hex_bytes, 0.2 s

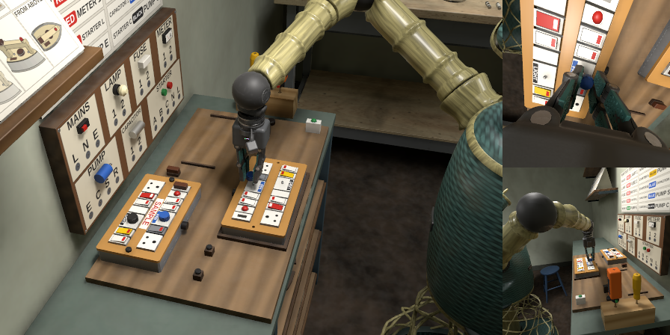R -7 857 1082, -1 100 0, -96 -1 27, 21. Camera 965, 0 62 79, 100 1 0

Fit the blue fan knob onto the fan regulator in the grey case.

80B7CF83C800800800EAC
